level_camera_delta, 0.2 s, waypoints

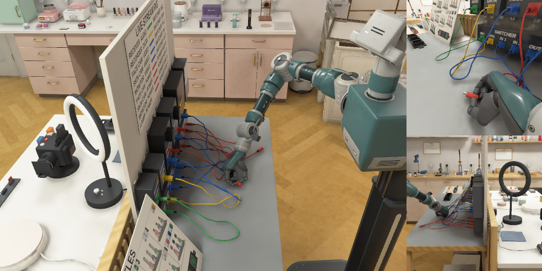R 107 973 1019, 24 81 -53, -92 1 -40, 0, tips 18 35 106, 19 56 108, 7 44 71, -10 40 63, -21 39 57. Base. Camera 972, -2 58 81, 100 3 0

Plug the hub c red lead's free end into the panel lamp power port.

R501498500500500500500t503526480i507474479m500500498r500500497l501501498 B500500500
